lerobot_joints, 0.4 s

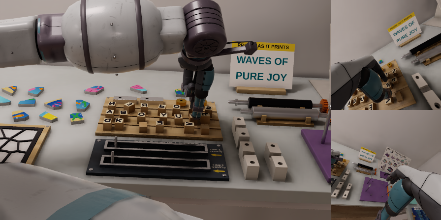R joints 128 63 -62 101 -105 89 -146, 774 -385 313, 0 0 -100, 100 0 0, 119, tips 21 -14 152, 30 130 154, 6 130 155. L joints 120 18 -82 81 46 -94 87, 914 -12 55, 0 0 -100, -88 -47 0, 13, tips 22 -35 154, 23 -81 155, 9 -55 93. Torso joints 280. Camera 26 -273 502, 84 32 -45, 37 -93 5
{"right_j1.pos": 128.4, "right_j2.pos": 63.2, "right_j3.pos": -61.8, "right_j4.pos": 100.9, "right_j5.pos": -105.3, "right_j6.pos": 89.4, "right_j7.pos": -146.0, "right_grip.pos": 100, "right_thumb_x.pos": 21.3, "right_thumb_y.pos": -13.5, "right_thumb_z.pos": 151.9, "right_index_x.pos": 30.0, "right_index_y.pos": 129.6, "right_index_z.pos": 153.6, "right_middle_x.pos": 5.7, "right_middle_y.pos": 130.2, "right_middle_z.pos": 154.5, "left_j1.pos": 120.1, "left_j2.pos": 17.9, "left_j3.pos": -82.2, "left_j4.pos": 80.6, "left_j5.pos": 46.1, "left_j6.pos": -93.7, "left_j7.pos": 86.9, "left_grip.pos": 11, "left_thumb_x.pos": 21.8, "left_thumb_y.pos": -34.7, "left_thumb_z.pos": 153.7, "left_index_x.pos": 23.2, "left_index_y.pos": -81.2, "left_index_z.pos": 154.9, "left_middle_x.pos": 8.6, "left_middle_y.pos": -54.6, "left_middle_z.pos": 92.9, "t1.pos": 280.2}

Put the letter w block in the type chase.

{"right_j1.pos": 128.4, "right_j2.pos": 63.2, "right_j3.pos": -61.8, "right_j4.pos": 100.9, "right_j5.pos": -105.3, "right_j6.pos": 89.4, "right_j7.pos": -146.0, "right_grip.pos": 100, "right_thumb_x.pos": 21.2, "right_thumb_y.pos": -13.5, "right_thumb_z.pos": 151.9, "right_index_x.pos": 30.0, "right_index_y.pos": 129.5, "right_index_z.pos": 153.6, "right_middle_x.pos": 5.7, "right_middle_y.pos": 130.2, "right_middle_z.pos": 154.5, "left_j1.pos": 119.4, "left_j2.pos": 17.9, "left_j3.pos": -82.4, "left_j4.pos": 79.5, "left_j5.pos": 45.5, "left_j6.pos": -92.6, "left_j7.pos": 86.4, "left_grip.pos": 11, "left_thumb_x.pos": 21.7, "left_thumb_y.pos": -34.2, "left_thumb_z.pos": 153.6, "left_index_x.pos": 23.3, "left_index_y.pos": -81.5, "left_index_z.pos": 154.9, "left_middle_x.pos": 8.6, "left_middle_y.pos": -54.5, "left_middle_z.pos": 93.0, "t1.pos": 280.2}
